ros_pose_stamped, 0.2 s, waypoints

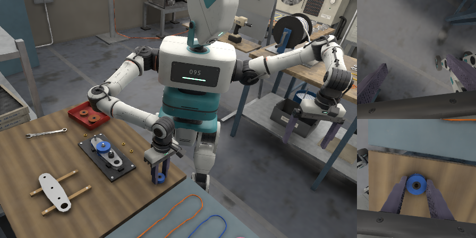R 475 -80 18, 0 0 -100, 77 -64 0, 41. L 399 429 242, 0 0 -100, 0 -100 0, 128. Base. Camera 1155 -7 845, -79 -3 -61, -11 99 9
right_pose: {position: {x: 0.4746, y: -0.0803, z: 0.0184}, orientation: {x: 0.904, y: 0.427, z: 0.001, w: 0.001}}
right_gripper: {position: 0.0407}
left_pose: {position: {x: 0.3986, y: 0.4287, z: 0.2415}, orientation: {x: -1.000, y: -0.001, z: 0.000, w: 0.000}}
left_gripper: {position: 0.1280}
base: {forward: 0.0000, left: 0.0000, turn_left: 0.000}

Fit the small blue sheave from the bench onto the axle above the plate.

right_pose: {position: {x: 0.4681, y: -0.0952, z: 0.0370}, orientation: {x: 0.905, y: 0.426, z: 0.002, w: 0.001}}
right_gripper: {position: 0.0012}
left_pose: {position: {x: 0.3985, y: 0.4287, z: 0.2416}, orientation: {x: -1.000, y: -0.001, z: 0.000, w: 0.000}}
base: {forward: 0.0001, left: 0.0001, turn_left: 0.000}
